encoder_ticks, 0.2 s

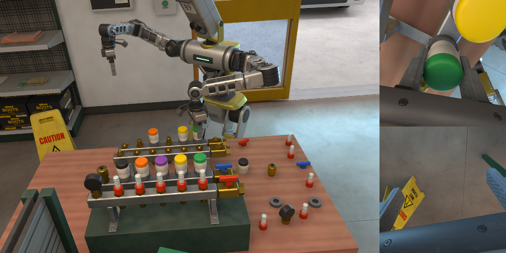R joints 17 104 1 108 -71 103 -121, 321 -440 1099, 0 0 -100, 65 76 0, 110. L joints 108 44 -110 105 -80 80 22, 435 184 971, 0 0 -100, -59 -81 0, 40. Torso joints 412. Base. Camera 1384 872 1759, -67 -51 -54, -58 81 -5
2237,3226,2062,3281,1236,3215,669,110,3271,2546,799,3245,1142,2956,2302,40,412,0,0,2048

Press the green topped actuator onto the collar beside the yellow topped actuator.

2241,3224,2058,3282,1234,3215,670,110,3271,2546,800,3244,1142,2957,2296,55,412,0,0,2048
